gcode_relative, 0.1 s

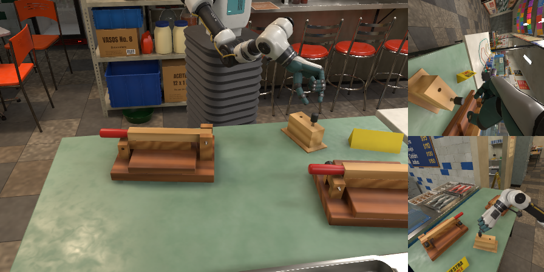R 704 -65 999, 64 -9 -76, 17 99 3, 18, tips 15 24 124, 15 71 125, 7 43 74, -10 40 66, -21 39 60. Base. Camera 1381 -745 1479, -75 34 -57, 41 91 0

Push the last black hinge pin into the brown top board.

G91 G1 X2.5 Y1.8 Z-4.5 A-0.4 B-1.0 C1.2 S18.3
